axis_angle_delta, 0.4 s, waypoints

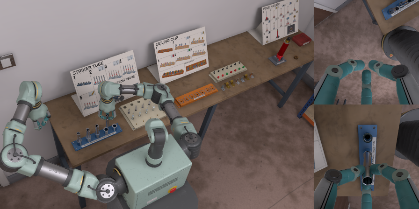R 523 -31 164, 0 0 -100, -87 50 0, 12, tips 0 -12 146, 13 8 146, -13 7 147. L 471 333 388, 0 0 -100, 0 -100 0, 9, tips 0 13 147, 11 -6 146, -11 -6 147. Base. Camera -476 455 1687, 48 -40 -78, -52 -85 11

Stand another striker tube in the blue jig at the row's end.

right position: -0.5 1.0 -1.6; rotation: 0.92 0.37 -0.11 0.2; gripper: 0.0; thumb: 0.0 1.2 -0.6; index: -1.6 -0.9 -0.9; middle: 1.7 -0.9 -1.0
left position: 0.0 -0.1 0.0; rotation: 0.65 -0.76 0.05 0.1; gripper: 1.0; thumb: 0.0 0.1 -0.1; index: 0.0 0.0 0.0; middle: 0.0 0.0 0.0
base: 0.0 -0.1 0.0
